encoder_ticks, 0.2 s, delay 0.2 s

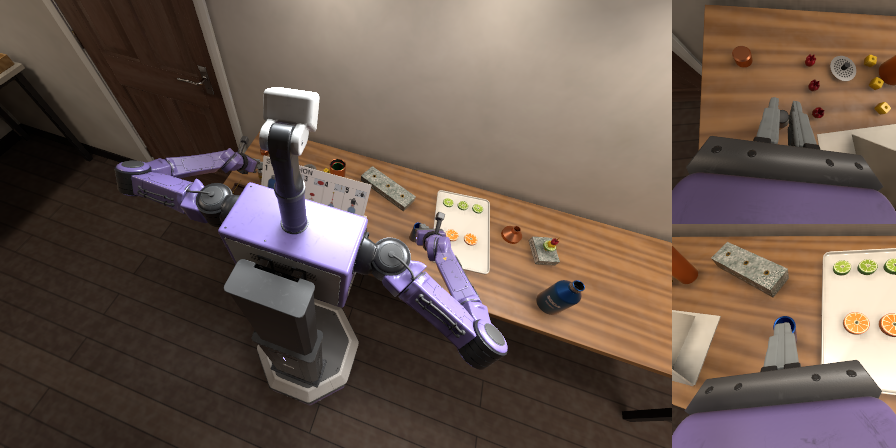R joints 102 119 45 138 37 27 12, 398 -340 134, 73 24 -64, 32 -95 0, 0. L joints 94 93 55 118 40 26 29, 493 388 106, 67 -16 -72, -24 -97 0, 17. Torso joints 834. Base. Camera -336 -223 1204, 51 15 -85, 33 -94 3
3207,3401,2558,3623,2463,2359,2189,0,3123,3109,2674,3388,2507,2348,2383,17,834,0,0,2048

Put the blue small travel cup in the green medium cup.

3355,3320,2395,3557,2348,2358,2317,0,3123,3110,2674,3389,2507,2348,2382,10,834,0,0,2048
